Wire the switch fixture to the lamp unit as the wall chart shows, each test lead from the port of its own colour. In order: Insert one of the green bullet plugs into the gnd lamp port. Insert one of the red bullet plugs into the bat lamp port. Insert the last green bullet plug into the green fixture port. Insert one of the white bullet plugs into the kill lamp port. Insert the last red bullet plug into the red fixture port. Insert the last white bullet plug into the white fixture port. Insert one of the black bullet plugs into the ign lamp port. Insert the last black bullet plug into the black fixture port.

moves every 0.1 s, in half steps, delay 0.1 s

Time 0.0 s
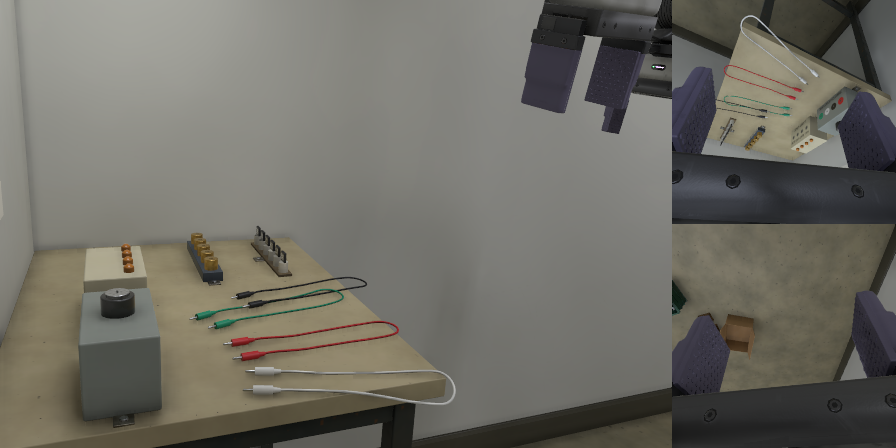C514 R612515459487599502440491580094e697491458 L554503382493599515422504438094e549476295

hold
B502500500
B509500500
B518500500
B527500500
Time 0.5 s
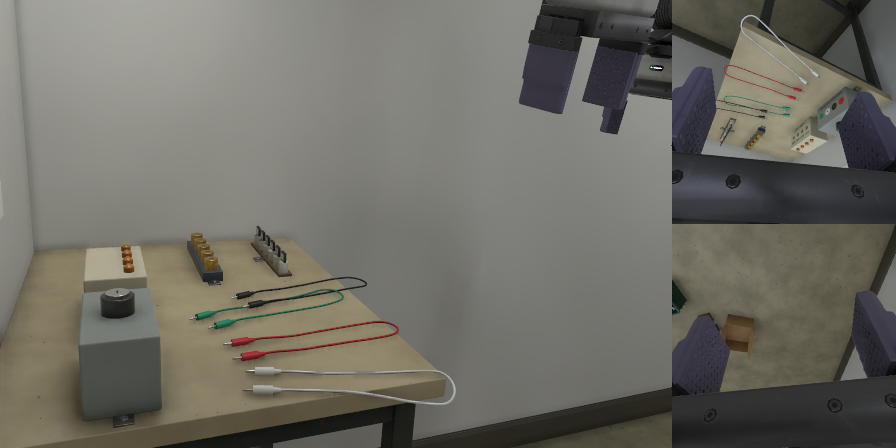C514 R611516461487599502440491580094e696491461 L553503384493599515422504438094e548476298

B536500500
B544500500
B550500500
B556500500
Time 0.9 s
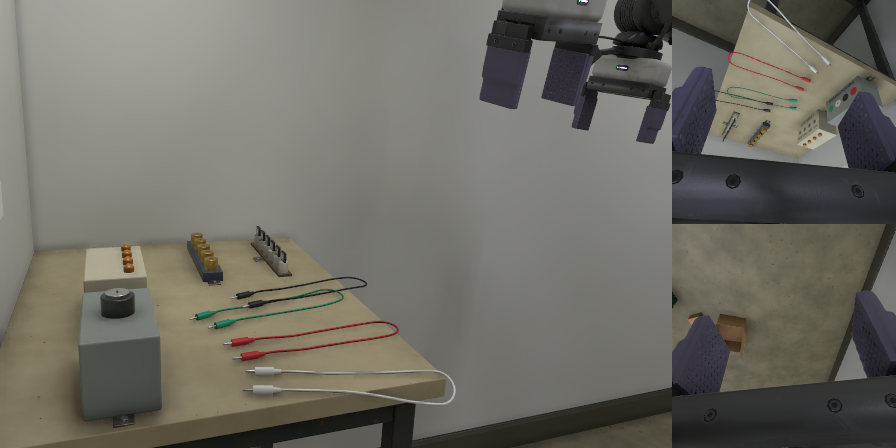C514 R606516475487599502440491580094e691491472 L547503399493599515422504438094e544476310

B561501500
B566501499
B569500499
B571500500
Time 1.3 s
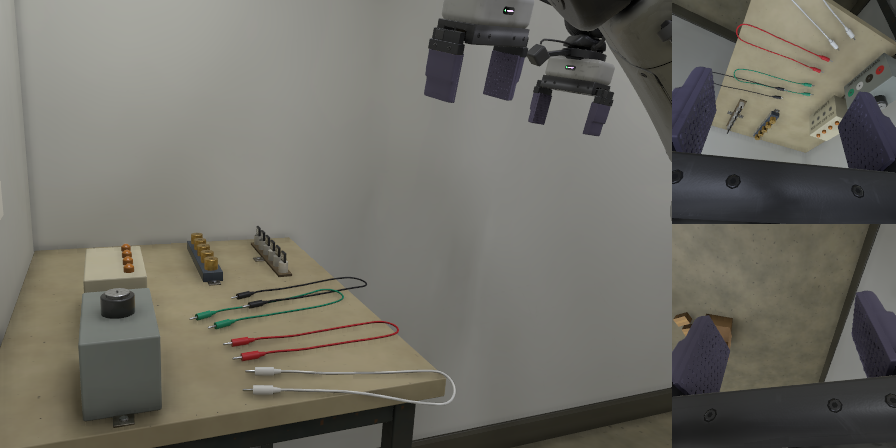C514 R596516500487599502440491580094e682491496 L537503424493599515421504438094e534476334

B571500500
B571500500
B570500500
B567501500
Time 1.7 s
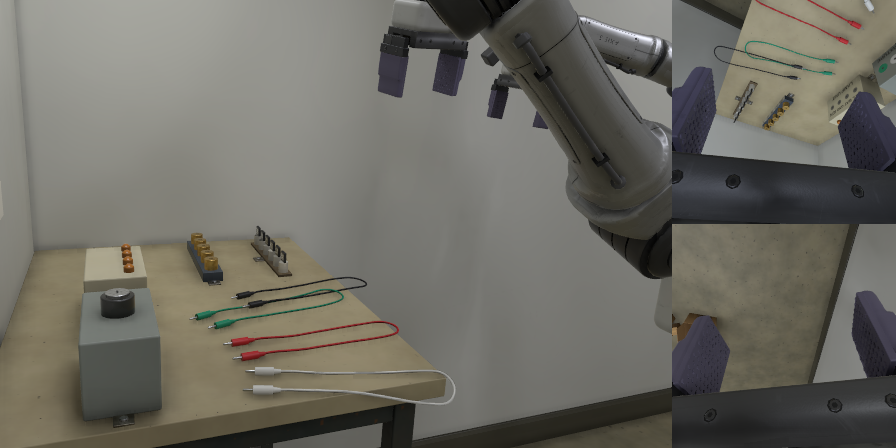C514 R585515529487599502440491580094e671491524 L526503452493599515421504438094e523476362

B563501500
B558500500
B552500500
B545500499
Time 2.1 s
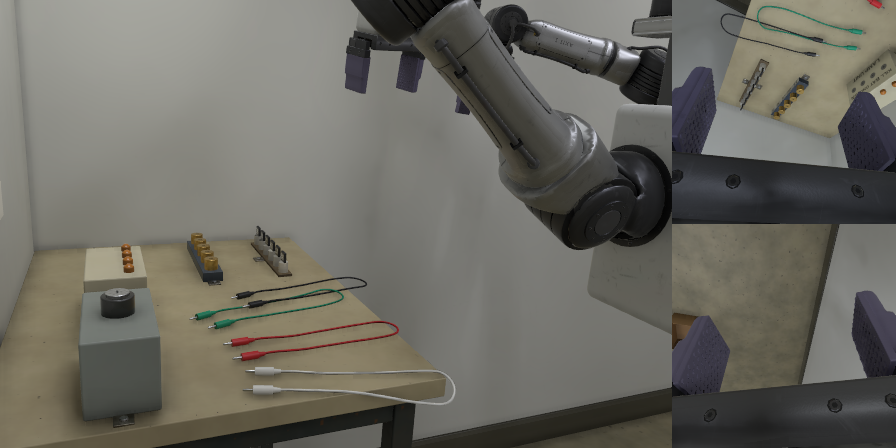C514 R575515553487599502440491580094e661491550 L517503477493599515421504438094e513476387

B538500500
B529500500
B521500500
B512500500
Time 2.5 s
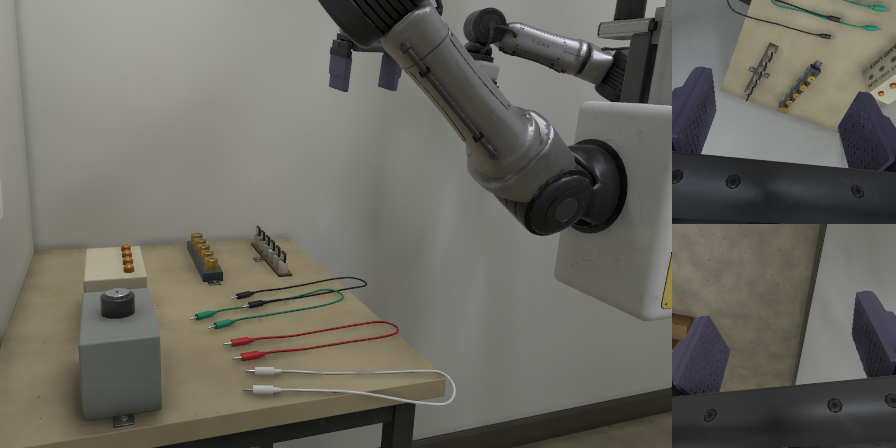C514 R570515568487599502440491580094e655491565 L511503491493599516421504438094e507476403

hold
hold
hold
hold
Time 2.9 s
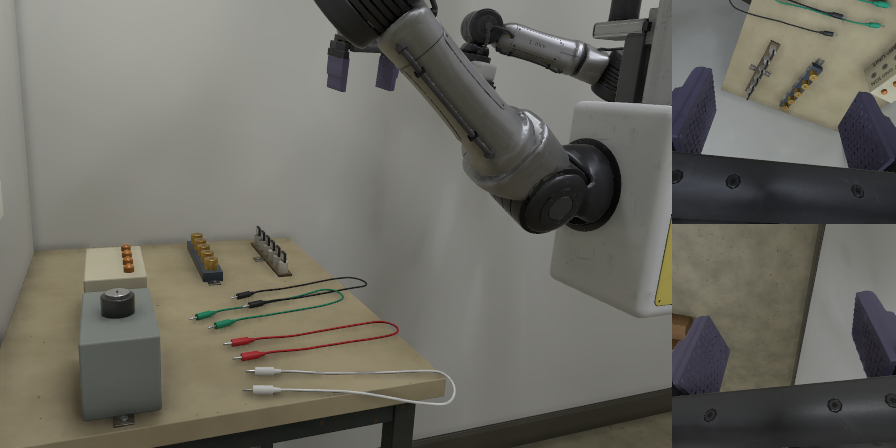C514 R569516569487599502440491580094e654491568 L511503492493599515421504438094e506476406

hold
hold
hold
L480514497502514508460
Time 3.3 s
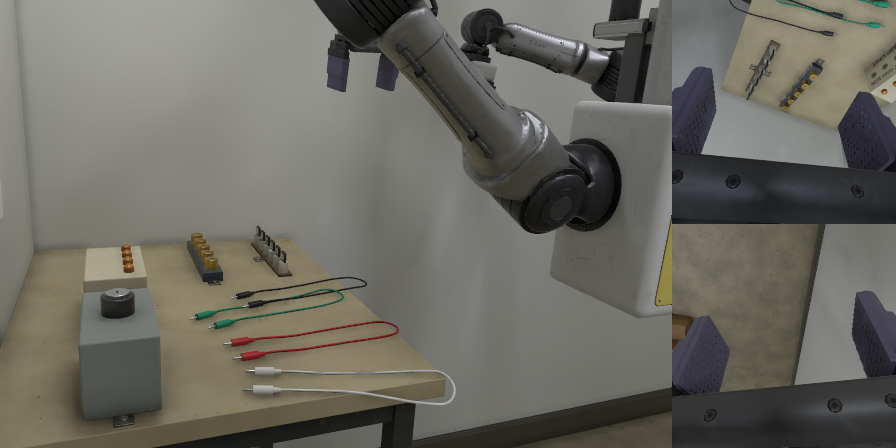C514 R569515569487599502440491580094e654491568 L511503492493599515421504438094e506476406

L458530497504530516460
L440544496503540524460
L432550496503546532500
L428552496501548538460
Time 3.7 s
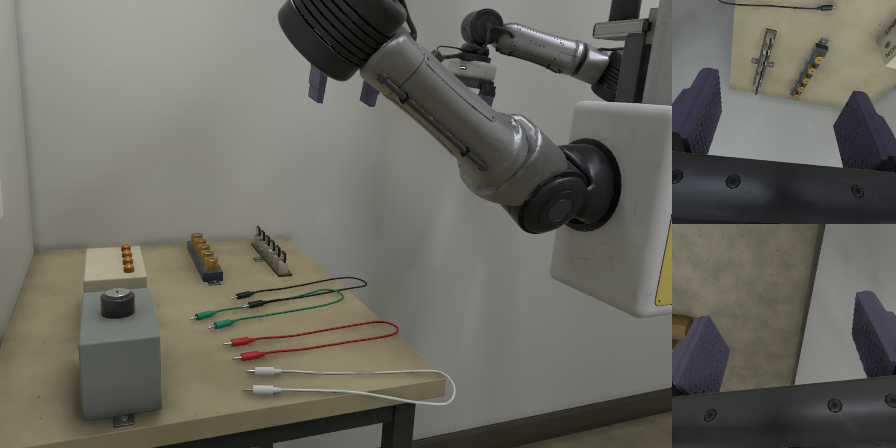C514 R569515569487599502440491580094e654491568 L501510492484597520410494457081e501484404

L428552494497548542460
L426552494491546544460
L426552494487544544465e493548478
L426552492481542542500
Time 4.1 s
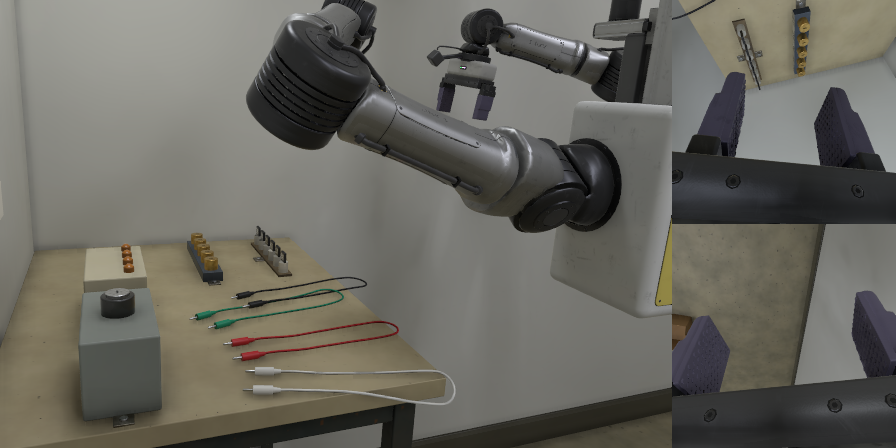C514 R569515569487599502440491580094e654491568 L486521491464590526407465491051e493502402

L428552490477540535500
L432552490471540527500
L438552488465540519500
L448550489462542507500
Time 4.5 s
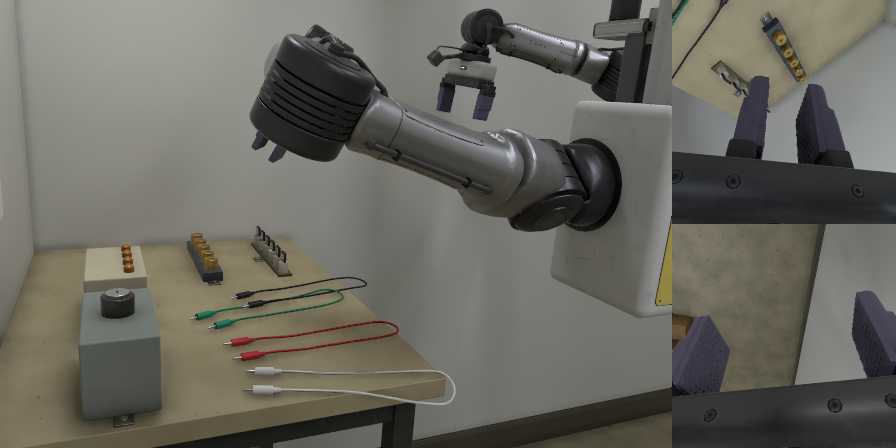C514 R569515569487599502440491580094e654491568 L471532489452584524419447526024e494505398

L458548491460542497500
L466550493460542487500
L468552493462540481500
L468566493471526473500
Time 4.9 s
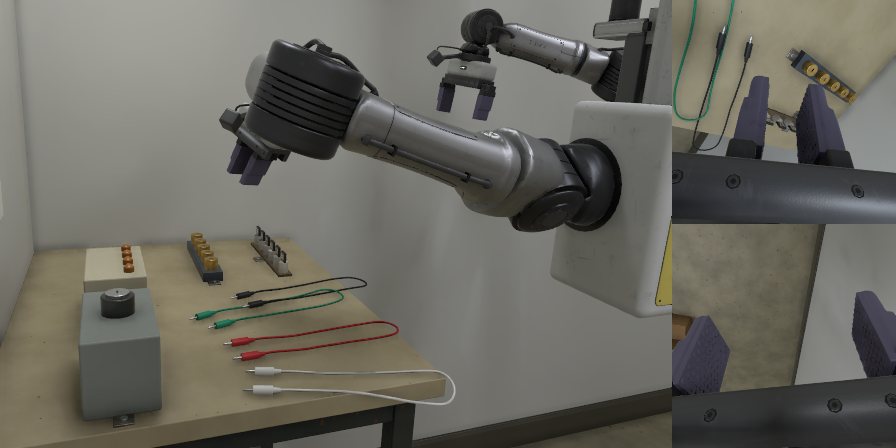C514 R569515569487599502440491580094e654491568 L461545487464593510433466566024e491507402

L468582493481510469500
L472596493487502468500
L476598493489500470500
L486590496491500474500
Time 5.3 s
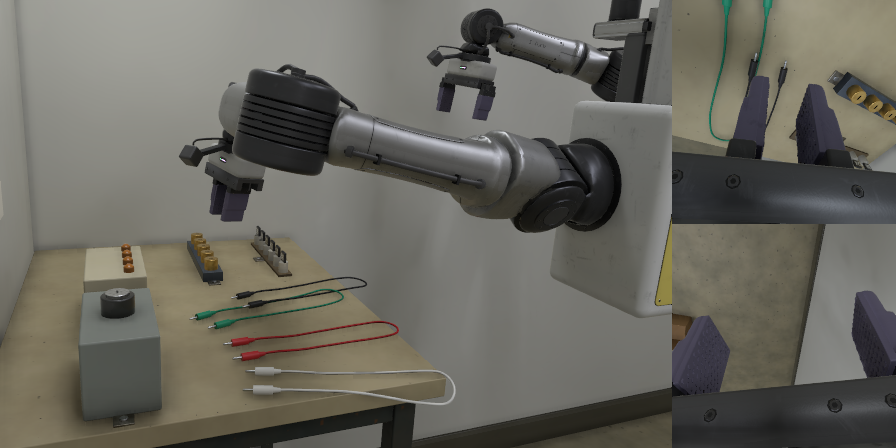C514 R569515569487599502440491580094e654491568 L456561486484599501432488572024e487512407

L494578498493500480500
L498556498496500488500
L500534498498500496500
L500514500
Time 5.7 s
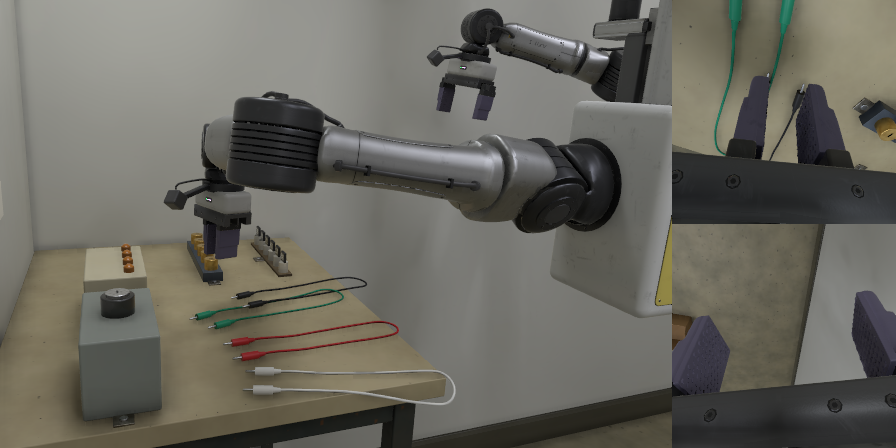C514 R569515569487599502440491580094e654491568 L454576486497600497431500572024e484519411

hold
hold
hold
L490524490
L483552480
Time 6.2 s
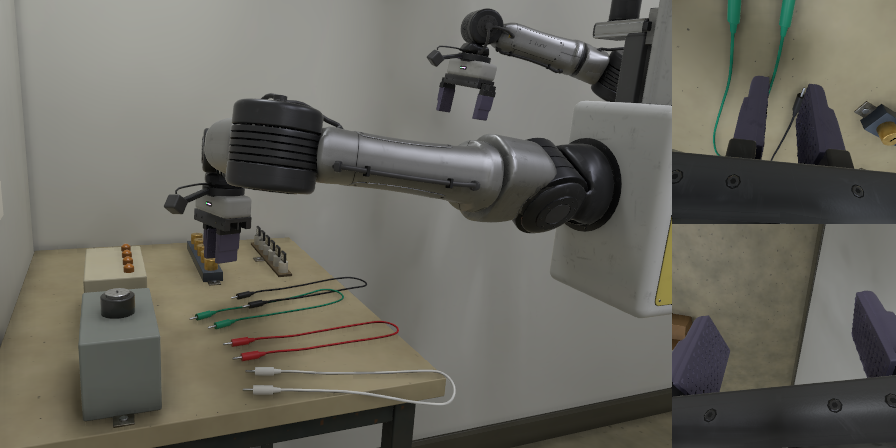C514 R569515569487599502440491580094e654491568 L454577486496600497431500573024e484519411

L483568478
L486570482
L492570490
L496566498
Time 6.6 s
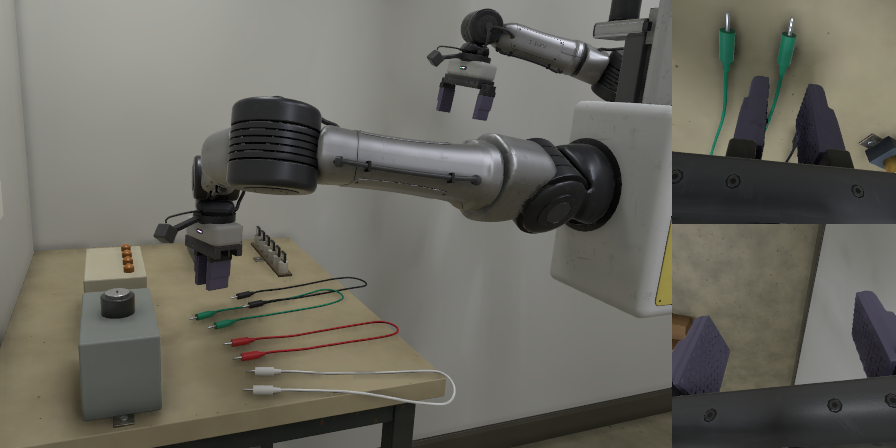C514 R569515569487599502440491580094e654491568 L451590482496600496431500573024e483520411

L500552500
L500536500
L500518500
hold
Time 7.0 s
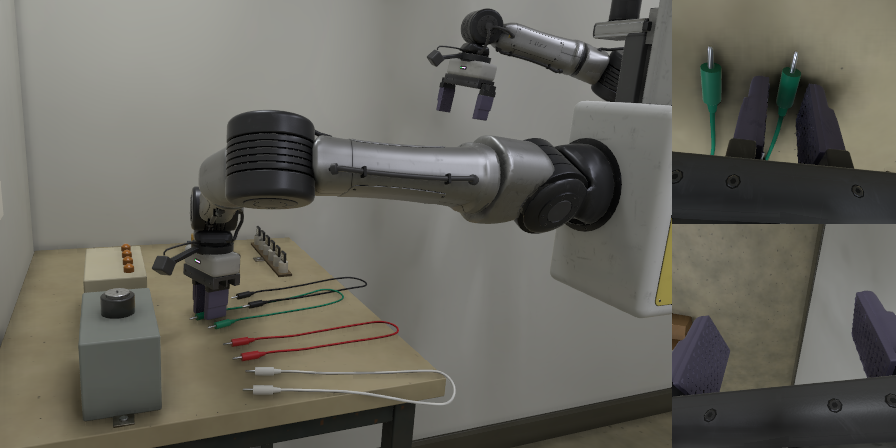C514 R569515569487599502440491580094e654491568 L451601481496600496431500573024e482524413

hold
L500502500500498500476
hold
hold
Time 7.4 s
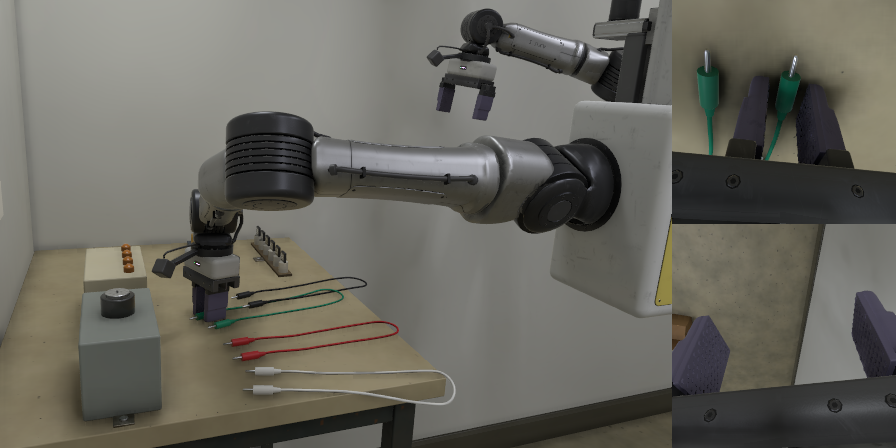C514 R569515569487599502440491580094e654491568 L451601481497600497431500572024e482524413

hold
hold
hold
hold
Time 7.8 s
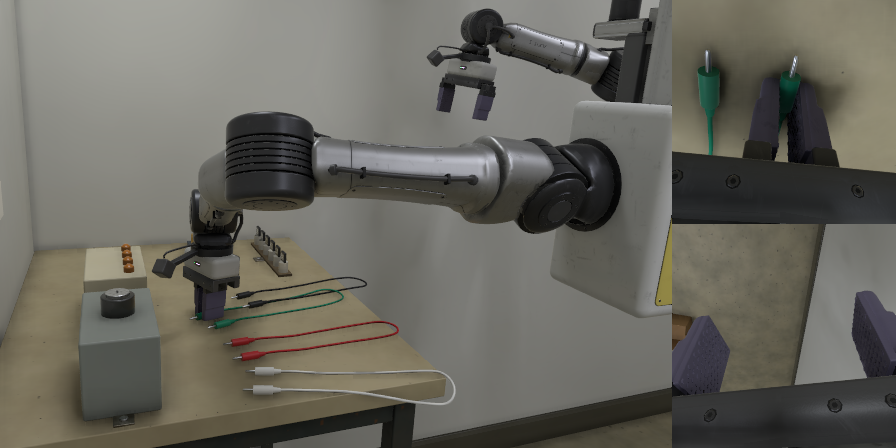C514 R569515569487599502440491580094e654491568 L451601481497600497431500572010e482524413

hold
hold
hold
L500478500
L500452502500502500500
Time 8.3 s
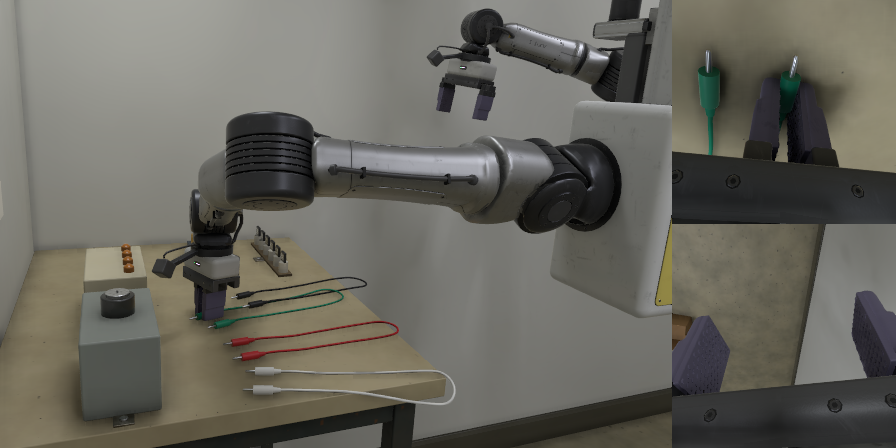C514 R569515569487599502440491580094e654491568 L451601481497600497431500572010e482524413

L494432504
L486432506500504500500
L476450511500516500500
L469472519500528500500
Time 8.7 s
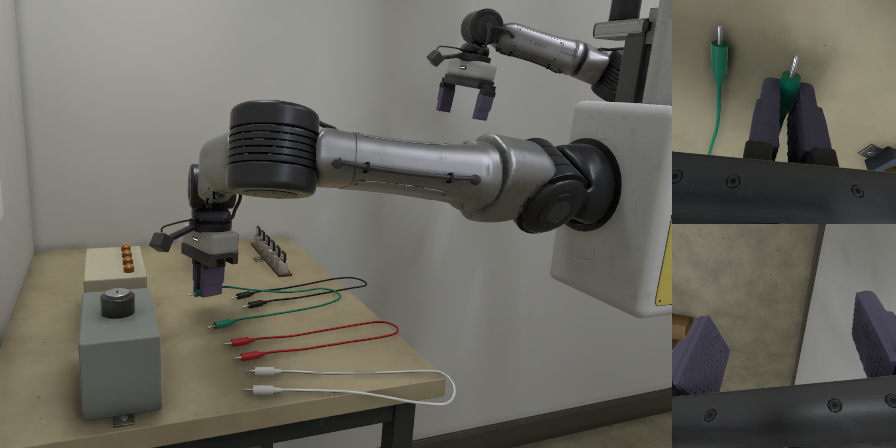C514 R569515569487599502440491580094e654491568 L449589482496600497432500573010e483521412

L461488525500536500500
L453496527500536502500
L455502523500534500500
L461508519500530500500
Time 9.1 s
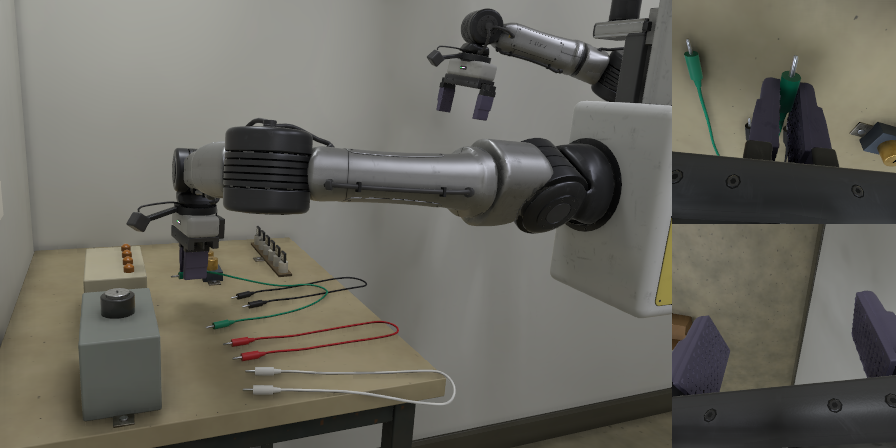C514 R569515569487599502440491580094e654491568 L440586487496600498454500589010e481531418

L468518511500518502500
L474528501
L478522493
L482510492
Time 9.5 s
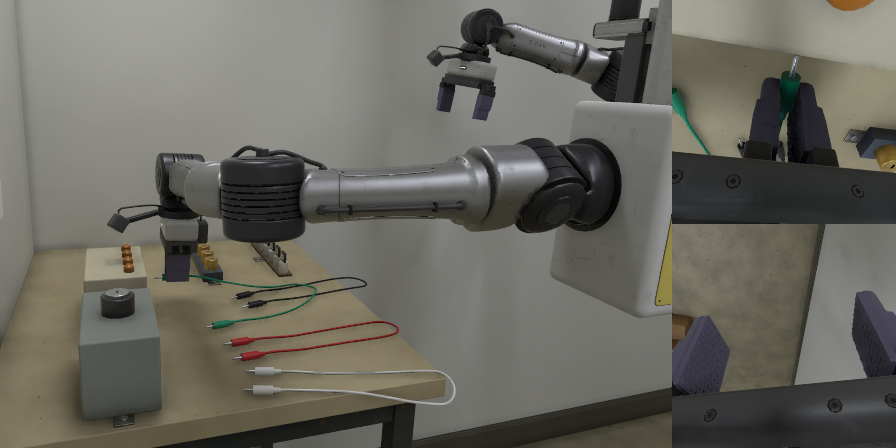C514 R569515569487599502440491580094e654491568 L434590489495600499464500593010e480537421

L488502494
hold
hold
hold
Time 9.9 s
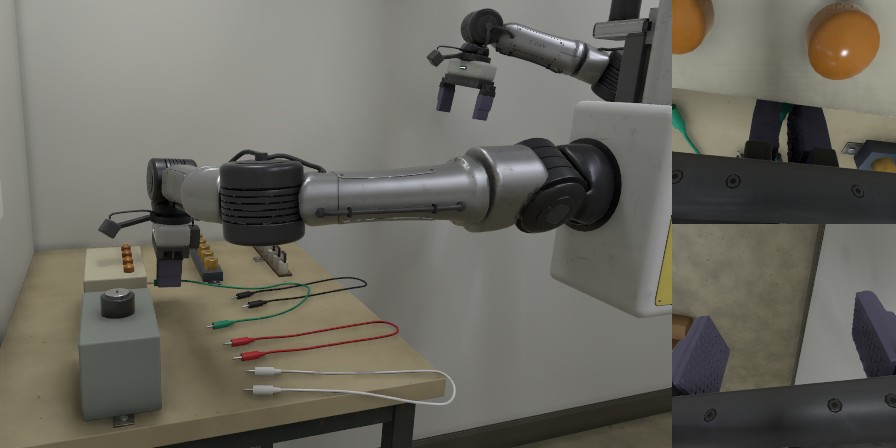C514 R569515569487599502440491580094e654491568 L432590488495600499464500593010e480537421

L496500500
L492500498
L490500498
L490500496
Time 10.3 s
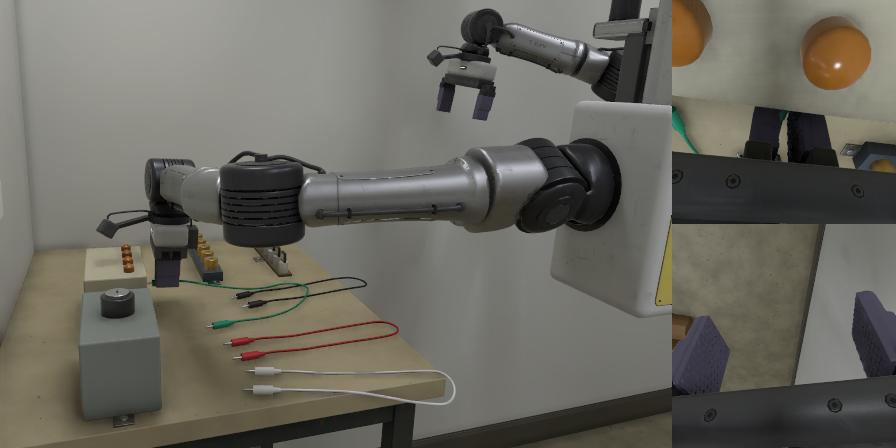C514 R569515569487599502440491580094e654491568 L430590488495600498463500593010e480537422

L486498494
L482496492
L478496489
L478496489
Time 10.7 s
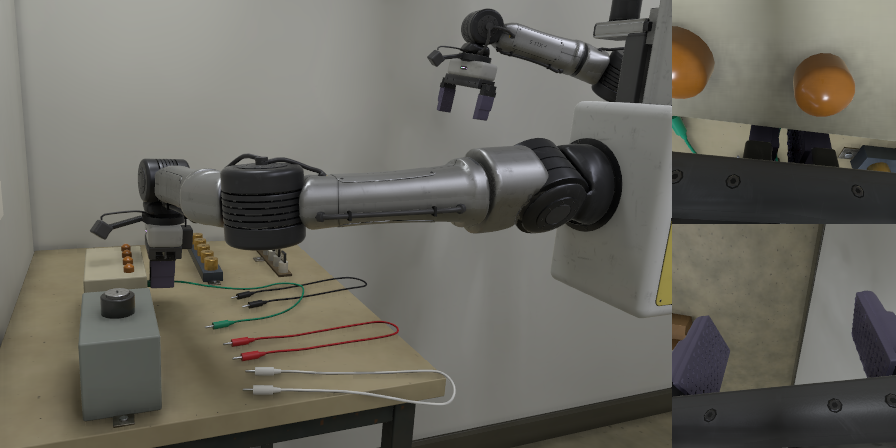C514 R569515569487599502440491580094e654491568 L429590487496600499464500593010e479538422

L474494487498500502500
L476494487
L478494487
hold
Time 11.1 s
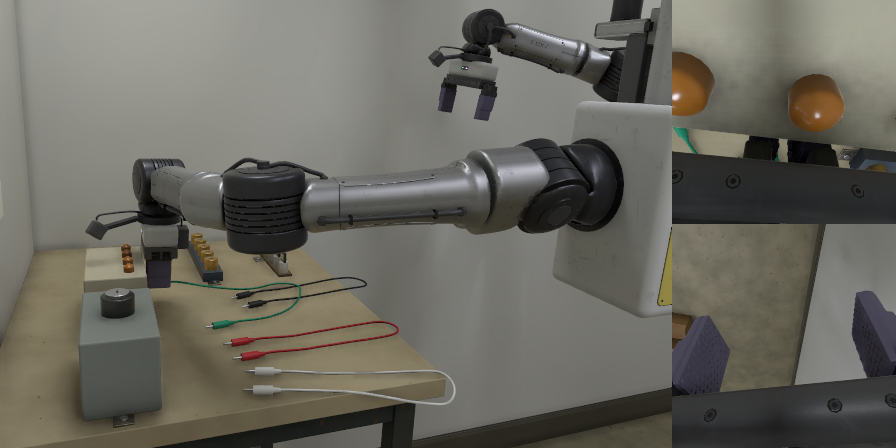C514 R570515569487599502440491580094e654491568 L427590486497600499464500593010e479539423

L486496494
L496498500
L500500502
L502500502
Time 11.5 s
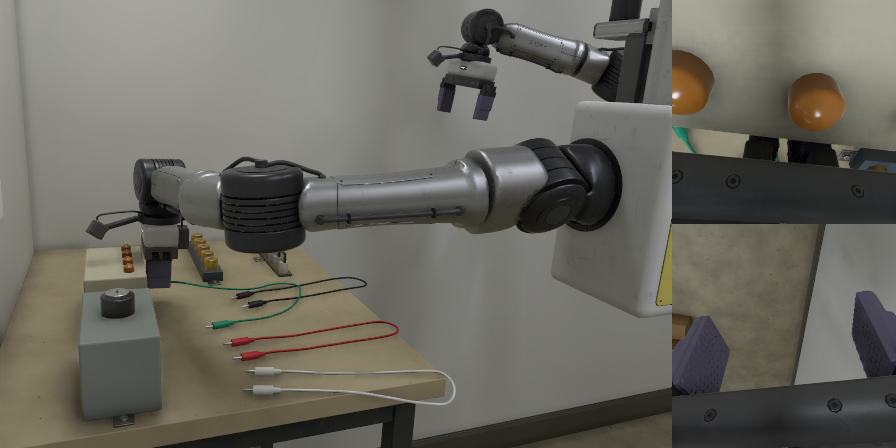C514 R569515569487599502440491580094e654491568 L427590486496600498464500593010e479539423

hold
hold
L502500502500500500514
hold
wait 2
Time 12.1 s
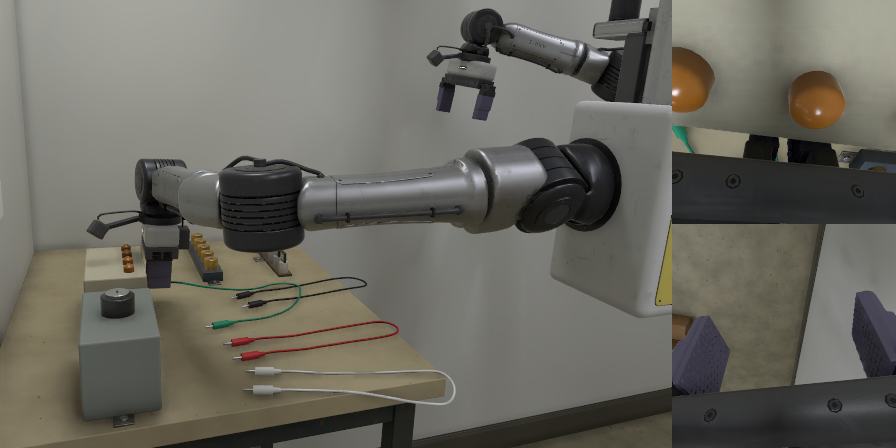C514 R569515569487599502440491580094e654491568 L427590486495600498463500593010e479539423

hold
hold
L506490500
L514472502
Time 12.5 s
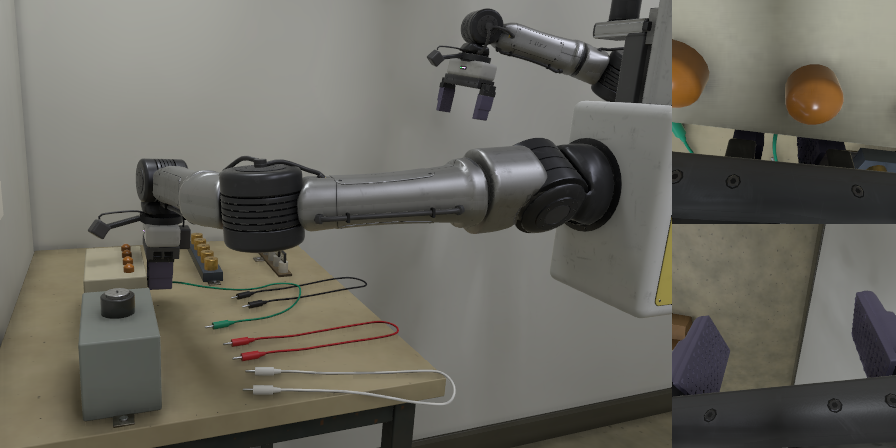C514 R569515569487599502440491580094e654491568 L428590487495600498464500593024e479539423

L528466493
L549476475500498500500
L565490456500496500500
L578500442500496500500e532394439
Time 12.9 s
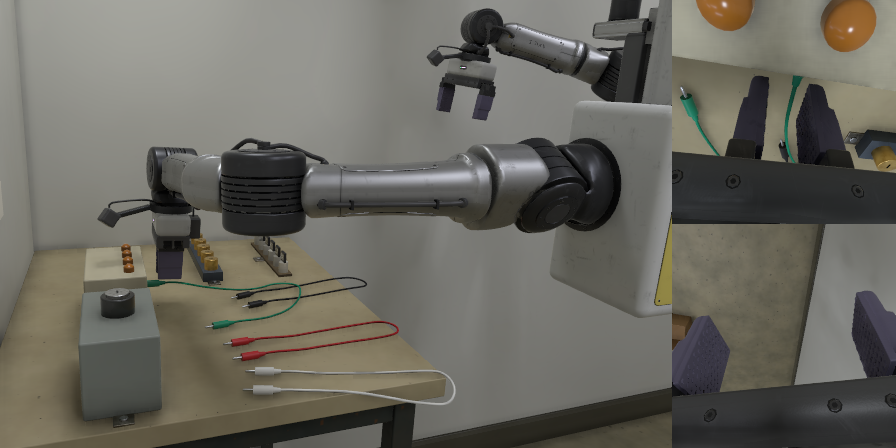C514 R569515569487599502440491580094e654491568 L434585485495600498463500593024e481531418

L582504436500494498500e540402439
L582504436502494498500
L580504436500494498500
L582504436500494498500
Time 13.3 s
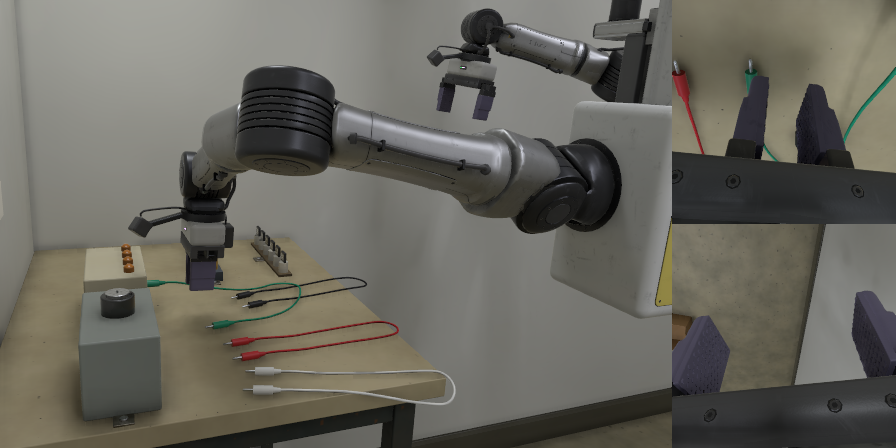C514 R569515569487599502440491580094e654491568 L450585472495600498460500592024e488510406

L576502442
L565502450500496500500
L549502463500496500500
L531502475
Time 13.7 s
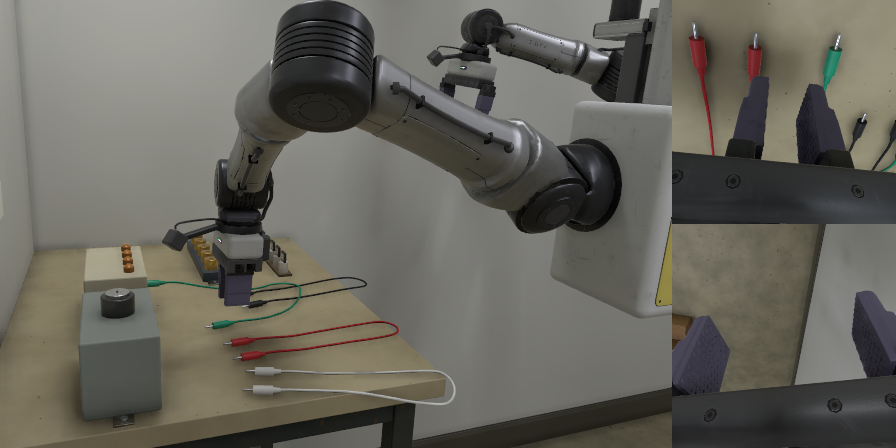C514 R569515569487599502440491580094e654491568 L466586460495600498457500590024e497497398

L516500486
hold
hold
hold
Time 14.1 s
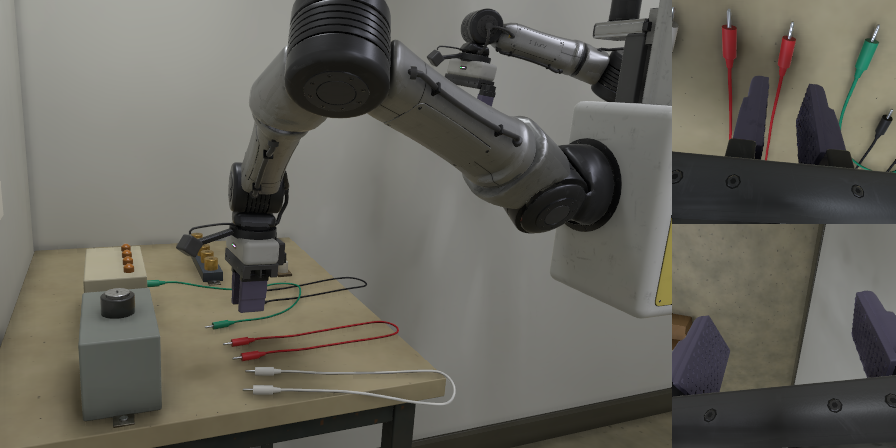C514 R569515569487599502440491580094e654491568 L470586457495600498456500590024e500494396

L500524500
L500548502
L502562502
L500560502
